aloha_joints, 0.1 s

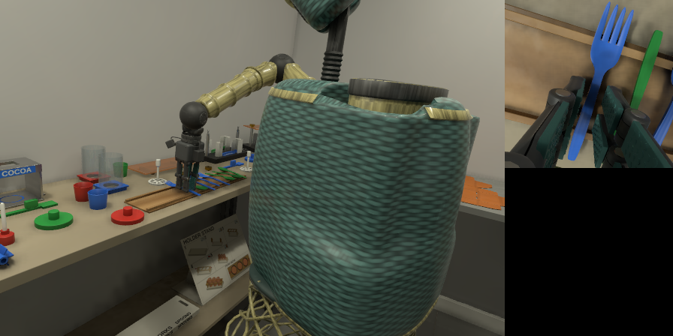R joints 114 14 73 127 -81 -68 90, 467 131 34, 7 2 -100, 31 -95 0, 20. Torso joints 539. Base. Camera -468 664 404, 73 -63 -26, -63 -77 10
[1.997, 0.244, 1.268, 2.208, -1.411, -1.178, 1.572, 0.18, 0.539, 0.000, 0.000, 0.000]

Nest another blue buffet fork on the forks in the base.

[1.997, 0.242, 1.268, 2.208, -1.411, -1.178, 1.573, 0.07, 0.539, 0.000, 0.000, 0.000]
